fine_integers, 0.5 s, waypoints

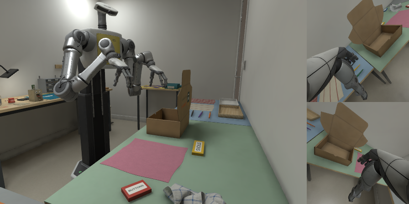R 507 -234 249, 0 0 -100, 100 0 0, 104, tips 9 -10 133, 25 112 135, 7 113 135, -11 113 131. L 469 133 216, 0 0 -100, -100 0 0, 104, tips 9 10 133, 25 -112 135, 6 -113 135, -11 -113 131. Base. Camera 1224 -924 344, -59 79 -19, 80 60 0
50703,-23374,24926,22212,22210,-41,10370,876,-995,13308,2491,11224,13492,654,11268,13535,-1139,11307,13135,46893,13253,21613,22195,-22192,11,10370,876,995,13308,2490,-11244,13485,650,-11260,13530,-1138,-11327,13128,0,0,0

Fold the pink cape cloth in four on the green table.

50698,-23599,24892,22225,22226,1,10370,877,-993,13308,2491,11221,13493,655,11266,13535,-1140,11305,13136,46894,13034,21661,22215,-22211,-20,10370,876,995,13308,2491,-11244,13485,650,-11260,13530,-1138,-11327,13128,3244,-9401,491
